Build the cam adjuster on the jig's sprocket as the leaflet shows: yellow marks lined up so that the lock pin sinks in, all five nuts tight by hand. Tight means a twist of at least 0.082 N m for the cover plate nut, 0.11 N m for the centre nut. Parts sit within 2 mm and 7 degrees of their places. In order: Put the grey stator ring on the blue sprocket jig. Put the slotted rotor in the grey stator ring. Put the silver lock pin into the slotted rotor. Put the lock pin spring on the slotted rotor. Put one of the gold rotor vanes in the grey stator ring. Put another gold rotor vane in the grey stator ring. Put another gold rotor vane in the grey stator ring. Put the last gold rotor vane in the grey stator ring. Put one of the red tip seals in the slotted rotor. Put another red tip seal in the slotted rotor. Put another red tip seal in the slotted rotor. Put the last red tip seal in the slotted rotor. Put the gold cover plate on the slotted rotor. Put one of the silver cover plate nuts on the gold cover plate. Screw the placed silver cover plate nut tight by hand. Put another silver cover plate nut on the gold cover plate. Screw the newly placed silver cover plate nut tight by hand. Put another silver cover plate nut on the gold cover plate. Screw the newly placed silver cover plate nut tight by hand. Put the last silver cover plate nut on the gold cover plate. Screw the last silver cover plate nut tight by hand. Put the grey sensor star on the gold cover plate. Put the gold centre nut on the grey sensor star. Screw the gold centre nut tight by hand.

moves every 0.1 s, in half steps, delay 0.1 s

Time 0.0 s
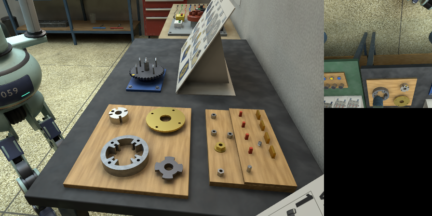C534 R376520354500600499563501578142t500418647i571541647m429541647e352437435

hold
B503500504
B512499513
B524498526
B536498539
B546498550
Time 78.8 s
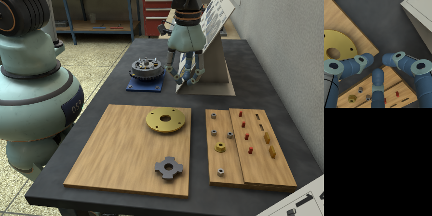C534 R519569390500600503598499520016t500484647i514507646m486508647e454451406

R589510413496552501500
R593510415498552500500
R593512415498552499500
R591512415496552499500
R590512417496550501500
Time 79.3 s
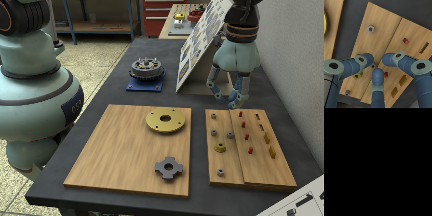C534 R543572366500600502596501471016t500484647i514507646m486508647e471469394

R580524428498544500500
R558540449498530499500
R532540472498516499500
R512526489
R503512497500502498500
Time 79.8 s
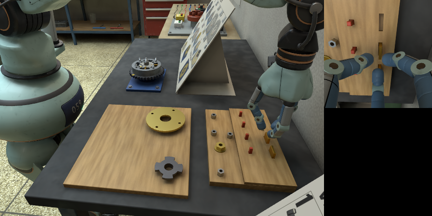C534 R560579350499600500581501441016t500484647i514507646m486508647e483495384

hold
hold
R500508500
R500516500500502500500
R500518500
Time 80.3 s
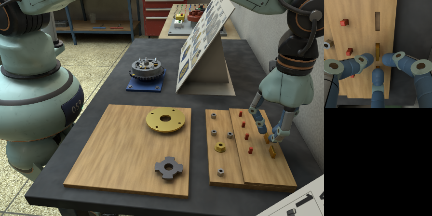C534 R560581350500600500580500440016t500484647i514507646m486508647e484497384

R500516500t500506499i496498500m504498500
hold
Rt500505500i496498500m504498500
Rt500504500i496498500m504498500
Rt500500501i499500500m504497500
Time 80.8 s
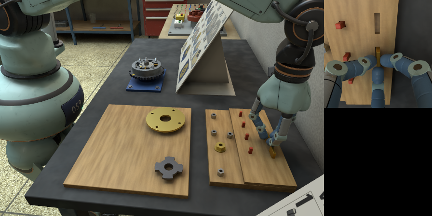C534 R560584350500600500580500440007t500489646i511506647m490506647e484498384

Rt500499500m502499500
R500502500t500504498i495497497m504498497
Rm503498497
R500498500m503498498
R500486500
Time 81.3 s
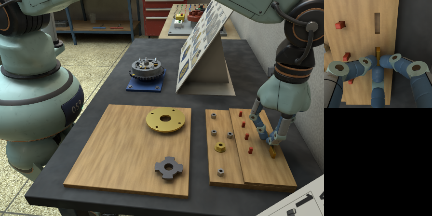C534 R560584350500600500580500440003t500491647i509506646m492504646e484498384

R498472500500498500500
R493454506500494500500
R485442516500484500500
R457452543502456500500
R428468568504428499500
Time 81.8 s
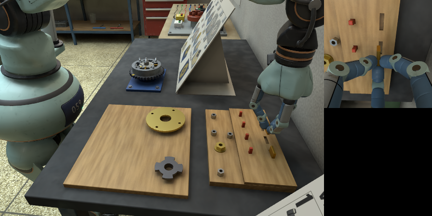C534 R559575352500600500583500444003t500491647i509506646m492504646e482491385

R411478585503412497500
R410484589503408497500
R409486587504410499500
R409486587504408499500
R409486587504408499500
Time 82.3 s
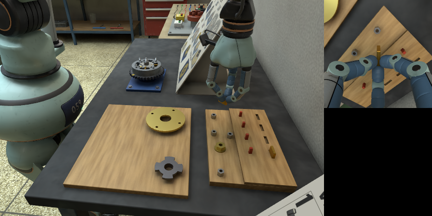C534 R537569373501600502598498518003t500491647i509506646m492504646e466462397

R410488589503408497500
R412488590503408497500
R415486592503406497500
R420486595503406497500
R424488596503410495500
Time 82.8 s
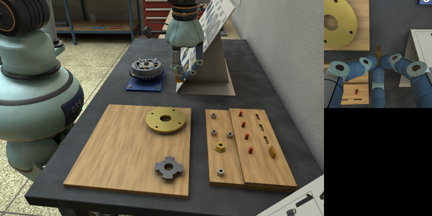C534 R513566397502600505550495587003t500491647i509506646m492504646e448446409

R429488599503408495500
R436486603503408495500
R444486612503408495500
R455488615503410493500
R466496617504412493500
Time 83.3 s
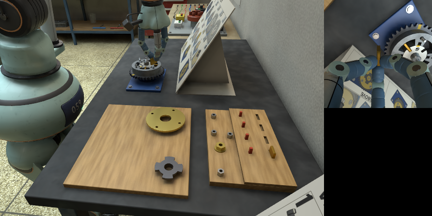C534 R494562424502600507467494594003t500491647i509506646m492504646e431439417

R471508614505418495500
R480532583503442497500m503499499
R489550550501464498500
R497540521
R499520506502496500500
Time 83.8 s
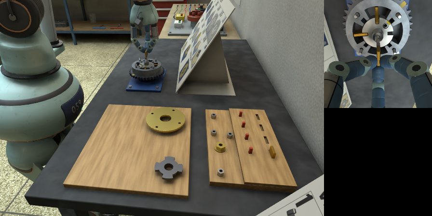C534 R487568448502600509418496557003t500491647i509506646m493505646e433439423

R500506500
hold
hold
R502500501502498501500
R502502500504496501500
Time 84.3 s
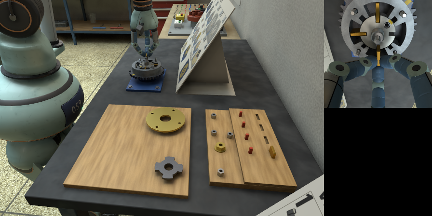C534 R487571449502600510417496556003t500491647i509506646m493505646e435440424

R502502500507496503500
R500502500507496503500
R500504500
R500506500
R500504500
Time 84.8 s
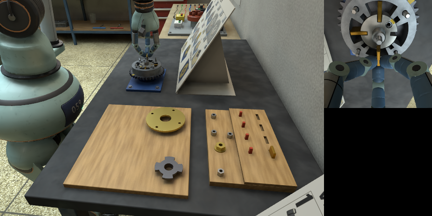C534 R487571449500599514415492553003t500491647i509506646m493505646e436441423

R500502498
hold
R500500498
R500502498
R500506500498500500500
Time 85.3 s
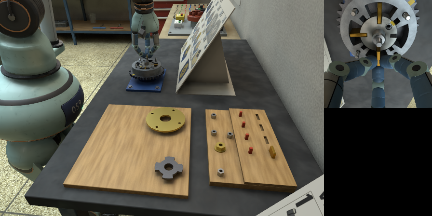C534 R487572449500599514415492553003t500491647i509506646m493505646e437441423

R501512504490500500500
R501514506482500502500
R501510506484500502500
hold
hold
